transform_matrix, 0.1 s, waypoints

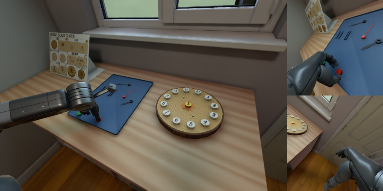R 299 -378 362, 1 0 -100, 100 0 1, 96, tips 15 -12 123, 21 106 124, 4 106 125, -13 107 122, -28 104 102. L 394 452 36, 0 1 -100, -49 -87 0, 30, tips 15 -24 124, 24 -69 125, 7 -69 126, -10 -40 66, -21 -39 60. Base. Head 29 30. Camera 172 43 466, 64 41 -65, 47 -88 -10
right matrix: 0.001 1.000 0.006 0.299 1.000 -0.002 0.002 -0.378 0.002 0.006 -1.000 0.362; gripper: 0.096; thumb: 0.015 -0.012 0.123; index: 0.021 0.106 0.124; middle: 0.004 0.106 0.125; ring: -0.013 0.107 0.122; little: -0.028 0.104 0.102
left matrix: 0.870 -0.494 -0.002 0.394 -0.494 -0.870 0.007 0.452 -0.005 -0.005 -1.000 0.036; gripper: 0.030; thumb: 0.015 -0.024 0.124; index: 0.024 -0.069 0.125; middle: 0.007 -0.069 0.126; ring: -0.010 -0.040 0.066; little: -0.021 -0.039 0.060
base: 0.000 0.000 0.000
head: 0.501 0.531

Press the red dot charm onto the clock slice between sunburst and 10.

right matrix: 0.000 1.000 -0.002 0.298 1.000 0.000 0.000 -0.378 0.000 -0.002 -1.000 0.362
left matrix: 0.869 -0.495 -0.002 0.394 -0.495 -0.869 0.011 0.452 -0.008 -0.009 -1.000 0.024; gripper: 0.023; thumb: 0.015 -0.028 0.124; index: 0.024 -0.065 0.125; middle: 0.007 -0.063 0.125
head: 0.499 0.531
